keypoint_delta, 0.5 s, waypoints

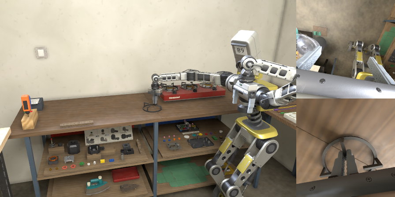R 61 748 1897, 0 100 0, 86 1 -51, 7. L 452 445 1089, 0 100 0, -25 0 97, 110. Base. Camera 789, 0 35 94, 100 -1 0

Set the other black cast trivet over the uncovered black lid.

R598400565510500501492500499
